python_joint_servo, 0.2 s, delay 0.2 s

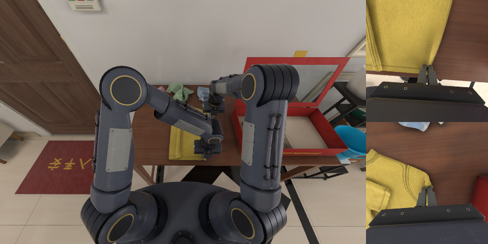R joints -22 48 -24 87 -4 49 8, 529 -161 15, 0 0 -100, -1 -100 0, 4. L joints -33 53 24 107 -43 50 87, 300 -103 14, 0 0 -100, 0 -100 0, 3. Torso joints 425. Base. Head 0 54. Camera 45 -1 649, 58 0 -81, 0 -100 0
right.servo_j([-0.383, 0.835, -0.413, 1.521, -0.065, 0.862, 0.141])
right.gripper.move(0.004)
left.servo_j([-0.575, 0.917, 0.424, 1.862, -0.756, 0.872, 1.516])
left.gripper.move(0.003)
torso.move(0.425)
base.move(0.000, 0.000, 0.000)
head.move(0.001, 0.948)

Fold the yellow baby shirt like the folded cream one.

right.servo_j([-0.414, 0.835, -0.429, 1.523, -0.078, 0.873, 0.168])
right.gripper.move(0.001)
left.servo_j([-0.555, 0.897, 0.428, 1.888, -0.758, 0.835, 1.517])
left.gripper.move(0.001)
head.move(0.003, 0.948)
